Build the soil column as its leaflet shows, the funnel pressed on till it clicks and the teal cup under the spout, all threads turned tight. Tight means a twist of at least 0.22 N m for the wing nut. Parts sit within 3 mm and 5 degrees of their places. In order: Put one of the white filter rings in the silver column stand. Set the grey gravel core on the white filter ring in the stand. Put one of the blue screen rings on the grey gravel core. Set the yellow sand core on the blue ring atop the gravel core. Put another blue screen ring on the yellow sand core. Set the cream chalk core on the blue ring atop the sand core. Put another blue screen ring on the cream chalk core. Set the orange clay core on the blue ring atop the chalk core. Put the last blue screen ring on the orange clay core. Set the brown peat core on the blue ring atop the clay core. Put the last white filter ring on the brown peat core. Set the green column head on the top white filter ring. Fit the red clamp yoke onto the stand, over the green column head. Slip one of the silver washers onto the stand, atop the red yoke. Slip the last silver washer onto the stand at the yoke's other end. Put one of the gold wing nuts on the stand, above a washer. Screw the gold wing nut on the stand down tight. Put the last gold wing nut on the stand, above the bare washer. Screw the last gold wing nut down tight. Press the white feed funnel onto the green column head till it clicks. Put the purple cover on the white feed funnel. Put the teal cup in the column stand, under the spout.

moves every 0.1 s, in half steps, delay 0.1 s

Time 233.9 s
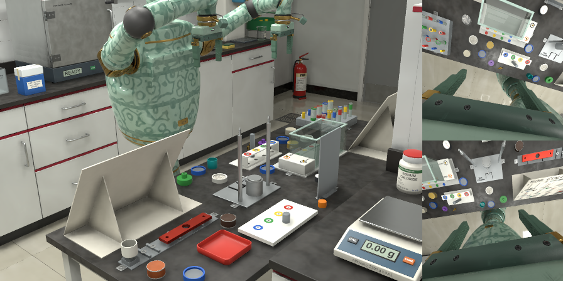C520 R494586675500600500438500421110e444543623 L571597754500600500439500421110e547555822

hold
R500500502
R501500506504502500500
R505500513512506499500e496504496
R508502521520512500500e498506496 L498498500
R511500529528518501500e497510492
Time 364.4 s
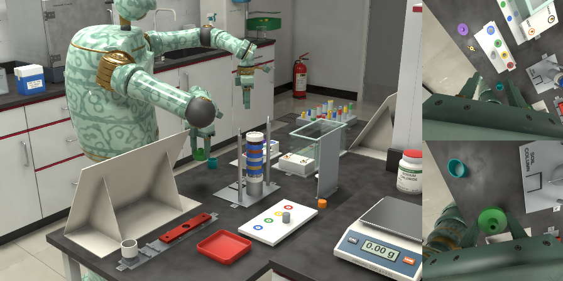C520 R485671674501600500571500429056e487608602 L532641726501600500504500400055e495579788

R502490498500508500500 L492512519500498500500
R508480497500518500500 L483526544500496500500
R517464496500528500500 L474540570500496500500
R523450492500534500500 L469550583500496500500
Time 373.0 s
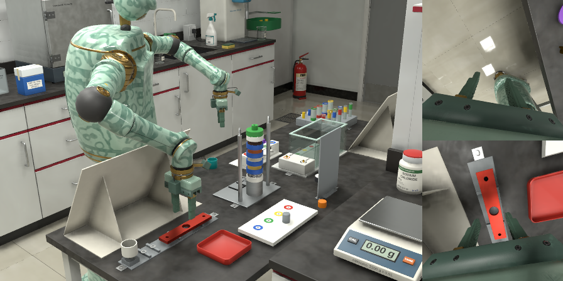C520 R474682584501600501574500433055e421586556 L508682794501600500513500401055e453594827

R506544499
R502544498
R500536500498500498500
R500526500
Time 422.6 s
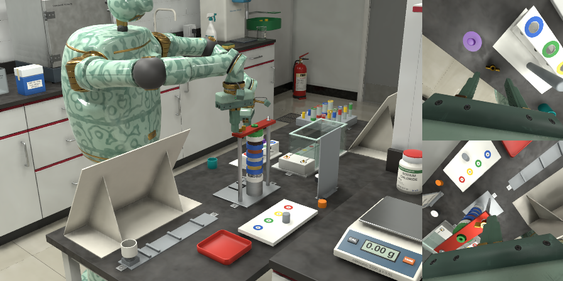C520 R513631628502600500408502461000e455572584 L535682754501600500477500403055e495594805

R538498536
R553498510
R549500477
R529500453
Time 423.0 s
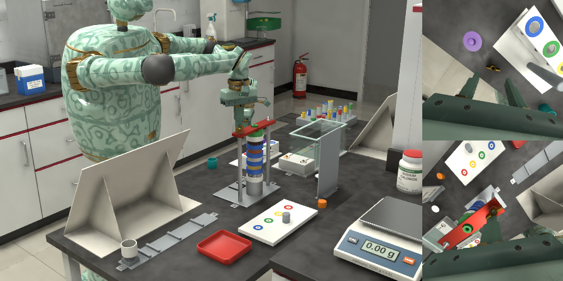C520 R521631634501600501408501461000e461573592 L535683754501600500477500403055e495594805

R496500445
R469500452
R448500476
R445498504
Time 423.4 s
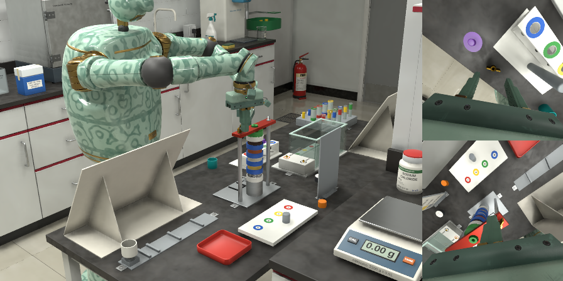C520 R520631624502600501408502461000e456573584 L536683754501600500477500403055e495594805

R459498526
R478498540e504498504
R493498542
R504498537
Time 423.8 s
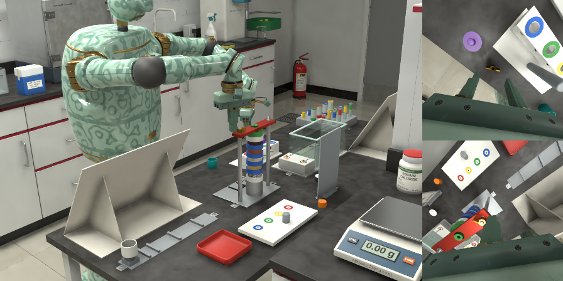C520 R512631630502600501408502461000e455572584 L535683754501600500477500403055e495594805

R511498527
R515498524
R516498522
R518498520
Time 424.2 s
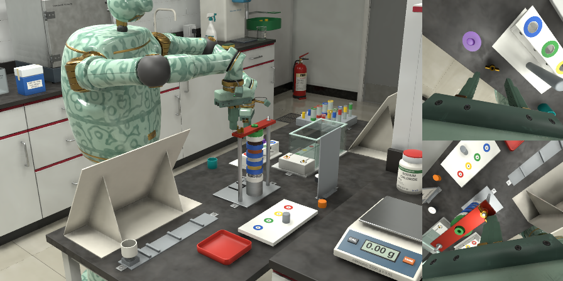C520 R514631633501600500408500461000e458571587 L535682753501600500477500403055e495594804

hold
hold
hold
R506498517
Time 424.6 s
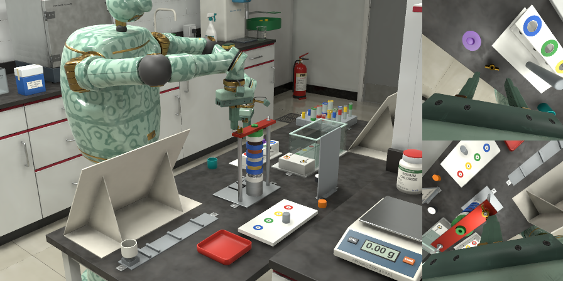C520 R514631633500600499408499461000e458571588 L535682753501600500477500403055e495594805

R499500512
R493500507
R490498503
R492498499
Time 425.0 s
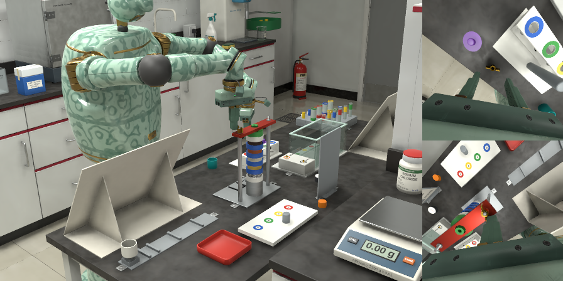C520 R513631633501600500408501461000e457571586 L535683754501600500477500403055e495594805

hold
hold
hold
R500482502 L504518500500498500500
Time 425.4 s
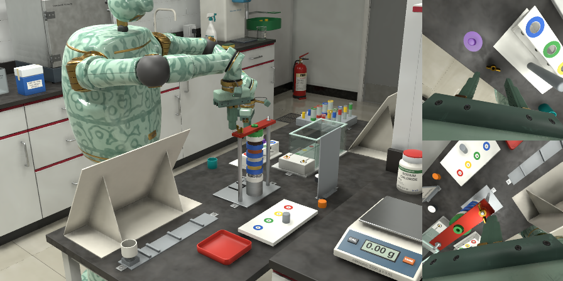C520 R512631633501600501408501461000e456571585 L535682754501600500477500403055e495594805

R498468500 L506538499
R489474487 L506552499500498500500
R477492471 L504556498500498500500
R461512451 L502544498
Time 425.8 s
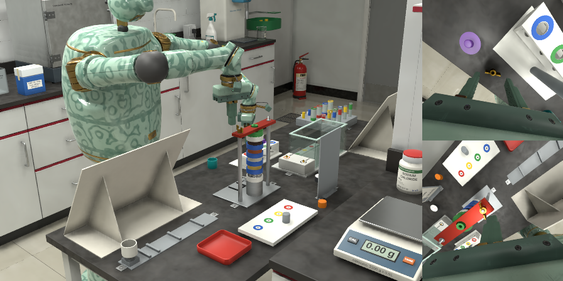C520 R511626631501600501408502461000e453569583 L537691754500600500479500402055e498599801

R447524434 L500528500
R438532423 L498518500
R434536420500500502510e424532439 L498512500500500500460
R434538420500498502507 L500506500500500500460
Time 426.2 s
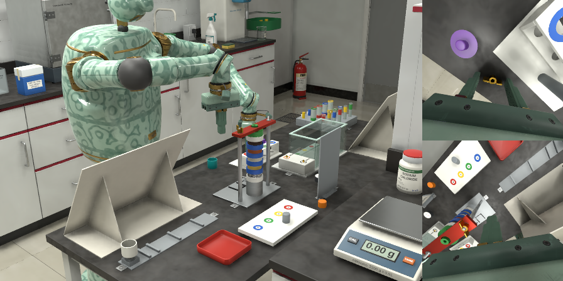C520 R502631619502600501408502461000e443572573 L537697754500600500479500402055e499601800

R434540420500498502512 L500500500500500500460
R434540420500496500500
R436538421500494500508
R434540420500494502500
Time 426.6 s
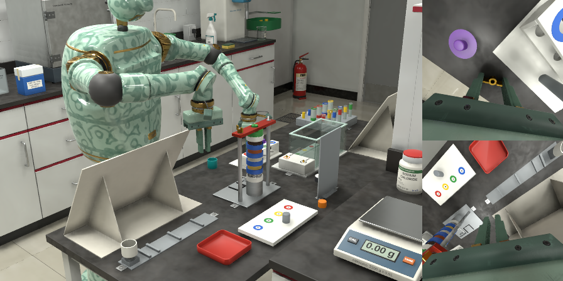C520 R486640599502600501409502458021e420580561 L537698754500600500479500402039e499601799

R434540420500494502511
R436540423500492502500
R436540423500492500512
R434540420500492500500
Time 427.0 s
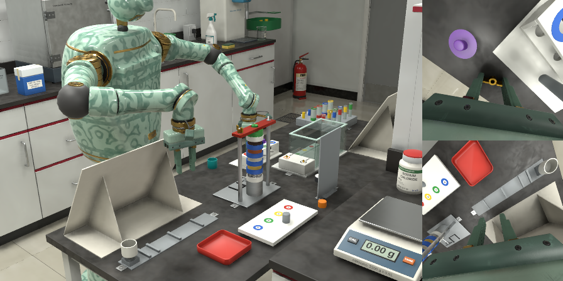C520 R473649582501600501412502453043e402585557 L537698754500600500479500402039e499601799

R434540420500492500513
R434540420498490502500
R434540422498490502503
R434542424500494500500
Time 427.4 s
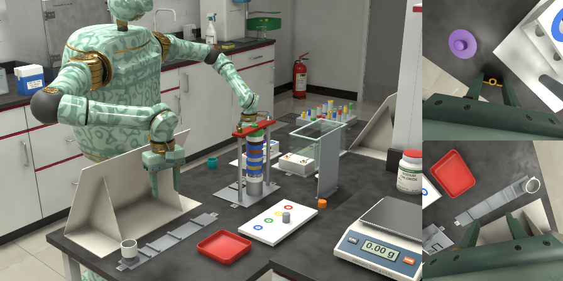C520 R459658565501600501415501447059e386586558 L537698754500600500479500402039e499601799

R432542426500496500500
R429542434
R429540446
R442532461
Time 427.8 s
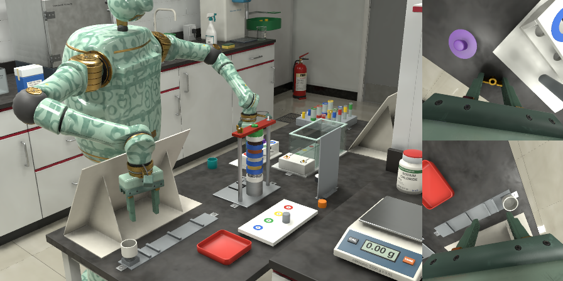C520 R445667549501600501416502445059e376586560 L537698754500600500479500402039e499601799

R458520477
R477510489
hold
hold
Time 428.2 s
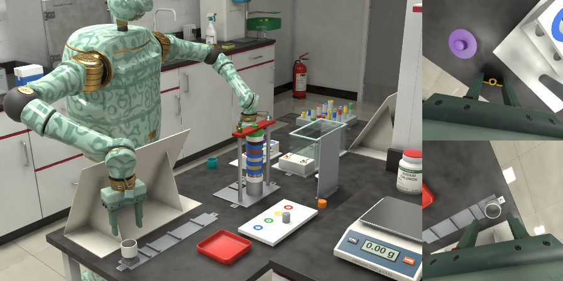C520 R438671545501600501416502445059e373586561 L537698754500600500479500402039e499601799

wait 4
R500500502
hold
hold
hold
L500476500500502500500
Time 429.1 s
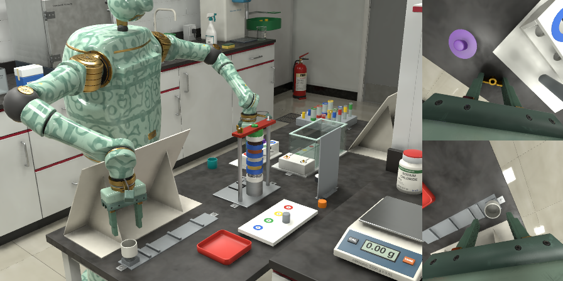C520 R438671545501600501416501445059e373586561 L537698754500600500479500402039e499601799

L498448498500506500500
L495420491500518500500
L488404483500528500500
L485396470500534500500
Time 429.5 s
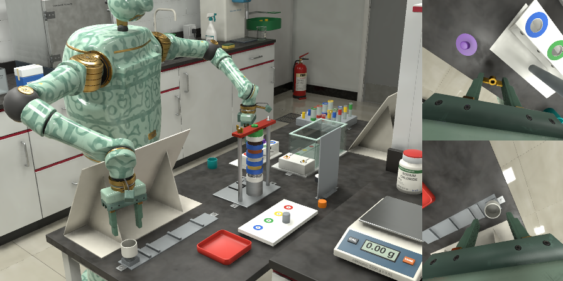C520 R438671545501600501416501445059e373586561 L536685752501600500470500405039e497597802

R500498500 L482398460500536500500
L488406444500532502500
L494414431502528502500
L497420419502522502500e545478457
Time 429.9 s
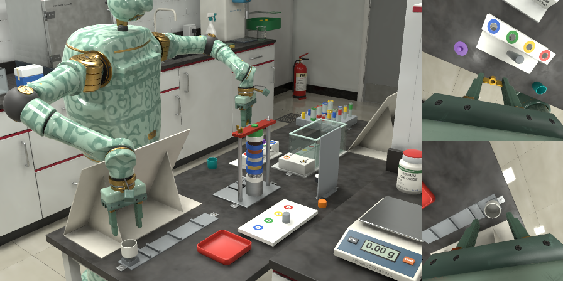C520 R437671545501600501416501445059e373586561 L533664742501600499448500414039e496591804

L501426414500518500500
L504430410500516500500
L504434408500514500500
L508438406500512500500
